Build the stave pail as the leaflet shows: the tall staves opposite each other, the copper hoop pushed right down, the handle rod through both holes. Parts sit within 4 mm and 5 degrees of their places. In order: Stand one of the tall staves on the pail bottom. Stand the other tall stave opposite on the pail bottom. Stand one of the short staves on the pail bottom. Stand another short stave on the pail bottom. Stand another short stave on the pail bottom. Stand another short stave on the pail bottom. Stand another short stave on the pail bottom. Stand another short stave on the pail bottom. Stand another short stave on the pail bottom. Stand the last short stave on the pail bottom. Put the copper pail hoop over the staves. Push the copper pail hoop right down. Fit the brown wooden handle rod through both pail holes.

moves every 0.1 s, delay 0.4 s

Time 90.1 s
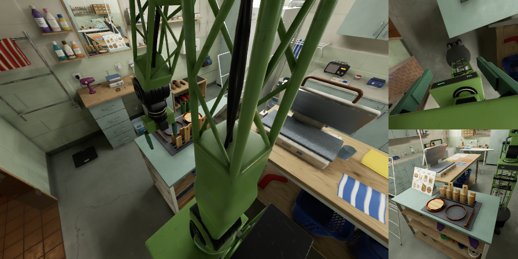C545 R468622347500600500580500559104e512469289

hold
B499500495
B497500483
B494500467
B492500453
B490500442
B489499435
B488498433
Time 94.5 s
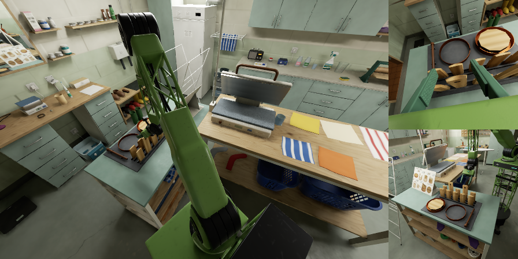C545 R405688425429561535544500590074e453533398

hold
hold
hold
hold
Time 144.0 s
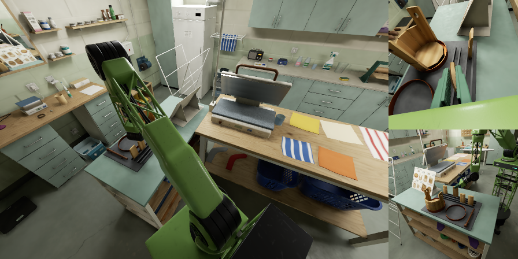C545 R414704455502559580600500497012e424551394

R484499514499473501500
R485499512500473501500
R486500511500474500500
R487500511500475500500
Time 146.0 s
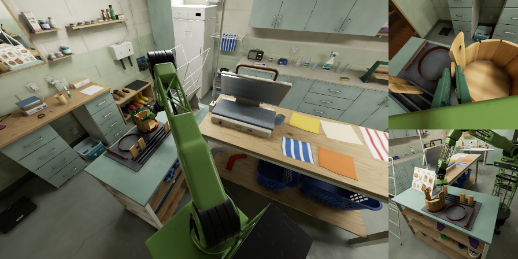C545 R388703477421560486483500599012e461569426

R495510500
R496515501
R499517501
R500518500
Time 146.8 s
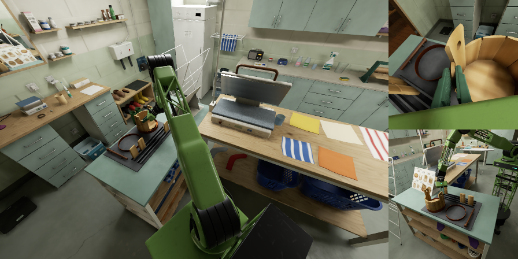C545 R387710478421560486483500599012e459575429

hold
R500501500500500500514
hold
hold
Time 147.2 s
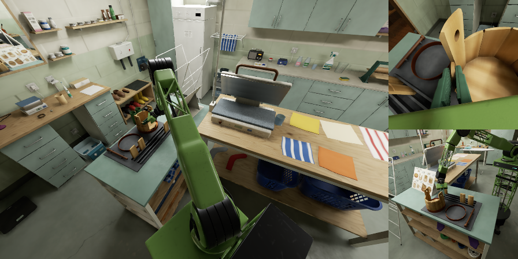C545 R386713478421559487483500599012e459578430

hold
R500498500
R500487500
R500472500
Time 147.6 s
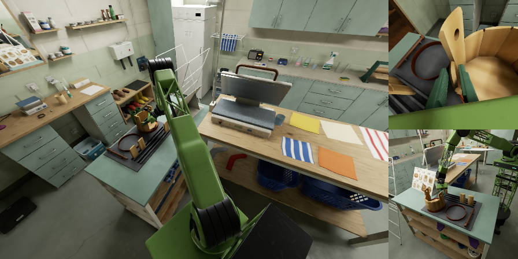C545 R386714478421559487483500599026e459578429

R500464500
R500465500
R500466500
R500466499
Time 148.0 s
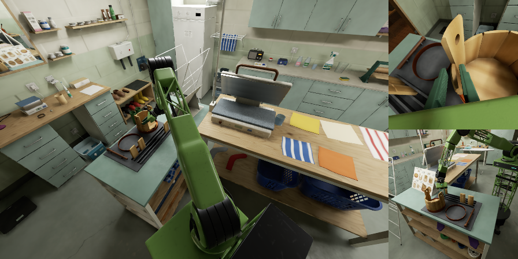C545 R386707478421559487483500599026e460573428

R500479494507502500500
R500495488516503501500
R500502483520503500500
R501504483520503496500
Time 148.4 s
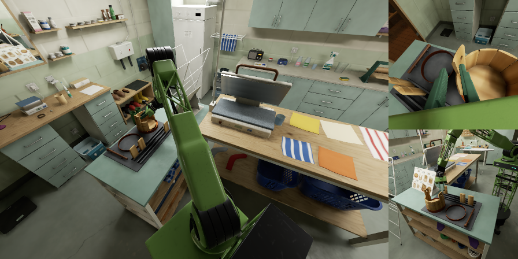C545 R386692478421559487483500599026e462561422

R502504484519502493500
R503505484519501491503
R503507484517500489500
R504508482516498487500
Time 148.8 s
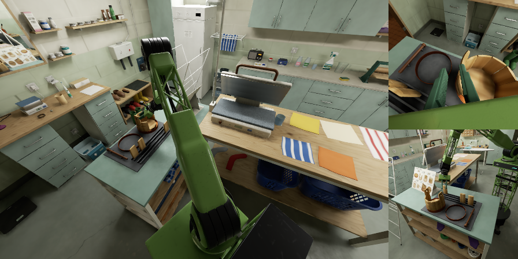C545 R387691471422562507488473596026e459551415

R504508482515497486500
R504508483513497484500
R503508483512496483500
R504508482511494483500
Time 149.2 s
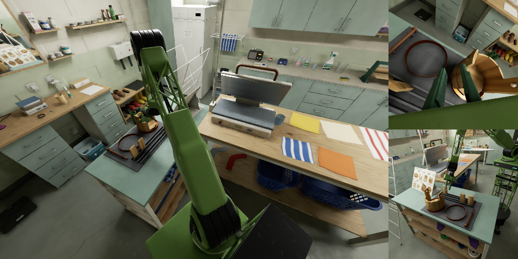C545 R388694464432569524481451585029e453544407

R504508482509493484500
R504508482506493484500
R504508483505493484500
R503508483504493485503
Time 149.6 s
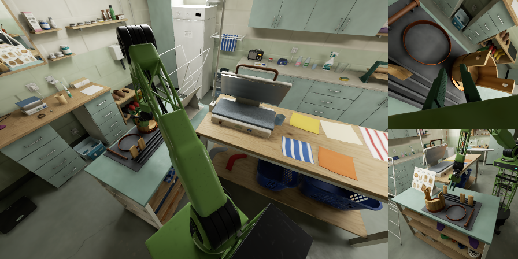C545 R390698456448578534462443573029e445540399

R503508483502492486503
R503507483500492487500
R504507484500492488500
R504508481495493487500
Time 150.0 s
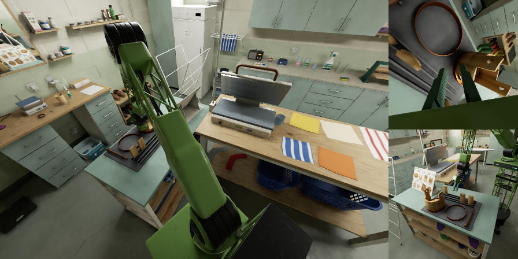C545 R392701448463586536442449563029e438538393

R504509478486496485500
R505508477481493483500
R506508476481485482500
R505506480485483485500
